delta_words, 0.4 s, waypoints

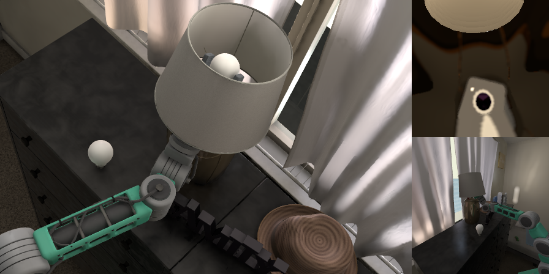R 170 871 639, 29 -83 48, -74 13 67, 66. Camera 1271, 14 87 48, 99 -16 0

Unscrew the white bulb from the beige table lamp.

R left 2 down 1 away 2 cw 23 tipleft 1 close 10
